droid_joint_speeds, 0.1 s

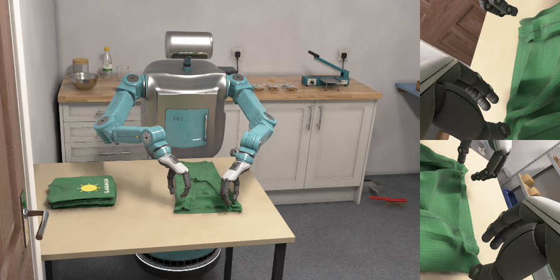R joints 77 27 -57 76 60 -60 -7, 681 -118 64, 17 -2 -99, 70 71 10, 35, tips 15 22 125, 21 72 126, 4 72 125. L joints 83 13 -60 52 68 -54 -25, 720 69 46, 18 2 -98, -61 79 -10, 30, tips 15 -24 125, 21 -69 126, 4 -69 125. Torso joints 206. Base. Camera 2232 -377 856, -91 22 -35, 21 98 5

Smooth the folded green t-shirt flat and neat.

[0.04, -0.15, -0.02, -0.10, -0.15, -0.02, 0.23, 0.63, 0.000, 0.000, 0.000, 0.000, 0.000, 0.000, 0.000, 0.000, 0.000, -0.04, 0.19, 0.02, 0.37, -0.11, -0.02, 0.30, 0.69, 0.000, 0.000, 0.000, 0.000, 0.000, 0.000, 0.000, 0.000, 0.000, 0.000, 0.000, 0.000, 0.00]
